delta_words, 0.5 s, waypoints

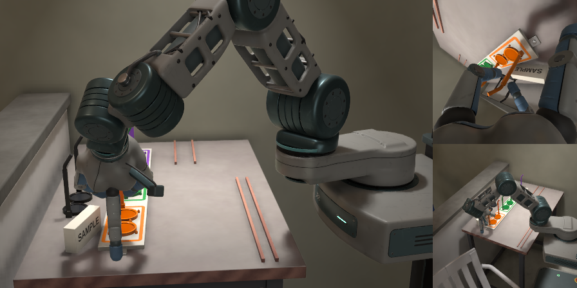R -182 388 932, -10 74 67, -99 0 -15, 24, tips 0 -22 157, 123 0 139, 0 22 157, -123 0 139. Base. Camera 494, 0 31 95, 100 0 0

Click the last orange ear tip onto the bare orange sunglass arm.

R right 24 up 32 near 22 tipnear 5 ccw 28 tipright 3 open 9t500496500i500500500m500504500r500500499 B500500500
